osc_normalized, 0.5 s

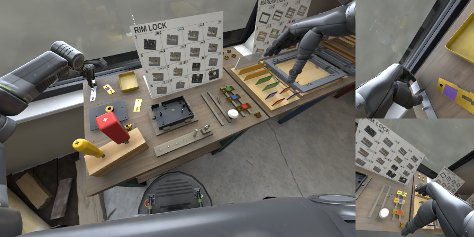R 410 -328 272, 0 0 -100, 100 0 0, 96, tips 15 -12 123, 21 106 124, 4 106 125, -13 107 122, -28 104 102. L 680 384 19, -9 25 -96, -99 -15 6, 25, tips 14 -19 125, 15 -74 125, 6 -44 74, -10 -41 66, -21 -39 59. Base. Head -6 51. Camera 141 -9 477, 50 -7 -86, -11 -99 2

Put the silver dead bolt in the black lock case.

[0.000, 0.000, 0.000, 0.000, 0.000, 0.000, -1.00, 0.000, 0.000, 0.000, 0.000, 0.000, 0.000, 0.000, 0.000, 0.000, 0.000, 0.000, 0.000, 0.000, 0.000, 0.000, 0.000, 0.007, 0.001, -0.160, -0.068, 0.002, 0.48, 0.000, 0.000, 0.000, 0.000, 0.000, 0.000, 0.000, 0.000, 0.000, 0.000, 0.006, 0.006, 0.000, 0.000, 0.000, 0.000, 0.000, 0.000, 0.000, 0.000]
